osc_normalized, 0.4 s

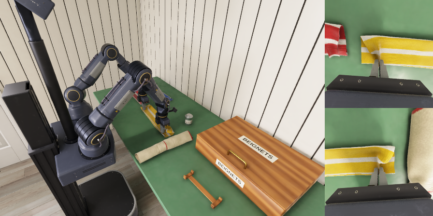R 490 -130 23, 0 0 -100, -7 -100 0, 3. L 510 182 24, 0 0 -100, -7 -100 0, 3. Base. Camera 14 -899 794, 44 71 -55, 85 -53 -1

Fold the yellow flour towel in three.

[-0.015, -0.021, -0.034, 0.006, -0.010, 0.001, 0.72, -0.014, 0.024, -0.038, -0.001, 0.004, 0.000, 0.72, 0.000, 0.000, 0.000]
